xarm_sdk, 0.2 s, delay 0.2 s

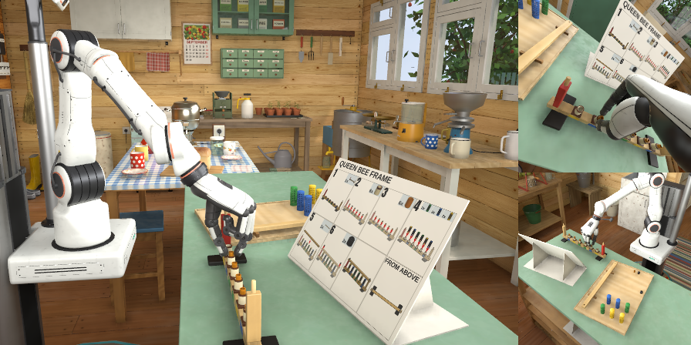R 468 -292 78, -1 0 -100, 100 -7 -1, 2, tips 22 50 177, 22 83 178, 9 63 95, -14 59 84, -31 58 76. Base. Camera 386 -1229 486, 15 96 -23, 99 -15 1
arm.set_servo_cartesian([468.3, -291.6, 78.5, -179.7, 0.1, 86.0])
arm.set_gripper_position(12)
arm.move_thumb(21.5, 49.7, 176.5)
arm.move_index(22.5, 83.2, 178.4)
arm.move_middle(9.2, 62.7, 94.6)
arm.move_ring(-14.1, 59.3, 84.0)
arm.move_little(-30.5, 57.8, 76.1)
base.move(0.0, 0.0, 0.0)

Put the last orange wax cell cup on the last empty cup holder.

arm.set_servo_cartesian([468.2, -284.5, 123.0, -179.7, 0.1, 87.0])
arm.set_gripper_position(67)
arm.move_thumb(21.6, 44.6, 176.5)
arm.move_index(21.6, 89.5, 178.5)
arm.move_middle(9.3, 62.7, 99.5)
arm.move_ring(-14.0, 58.3, 88.7)
arm.move_little(-30.9, 56.9, 81.2)
base.move(0.1, 0.2, 0.0)
